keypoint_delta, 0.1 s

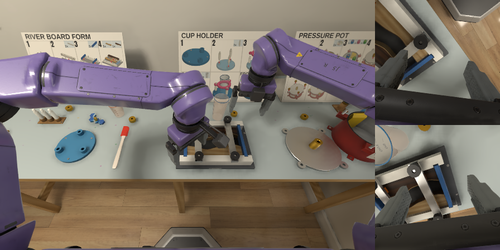R 206 403 390, 0 100 0, 99 0 -15, 94. L 4 412 236, 1 100 0, -76 1 -65, 94. Base. Head 0 52. Camera 547, 0 78 62, 100 0 0

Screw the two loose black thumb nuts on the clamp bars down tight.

R538469481500501499500500499 L457465478495499496502501502 B500500500
